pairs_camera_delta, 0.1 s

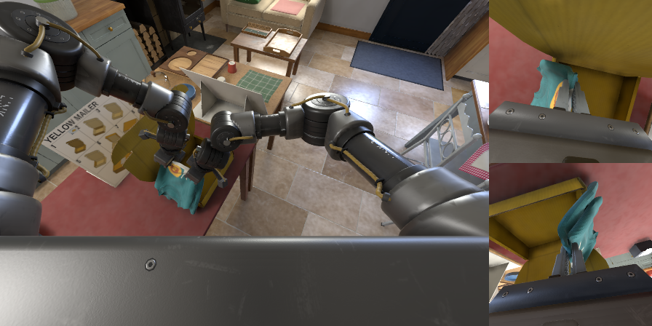R -185 38 662, -48 30 82, -43 74 -52, 8. L -283 -7 689, -38 38 85, 43 -74 52, 8. Base. Head 0 60. Camera 776, 0 -50 -87

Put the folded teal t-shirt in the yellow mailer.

R: position x=+10 y=-10 z=+21 rotation rx=+0.0 ry=+0.0 rz=+0.1 grip=-1 | L: position x=+9 y=-9 z=+22 rotation rx=+0.1 ry=+0.0 rz=+0.1 grip=-1 | base forward=+0 left=+0 turn_left=+0.0 | head pan=+0.1 tilt=+0.0
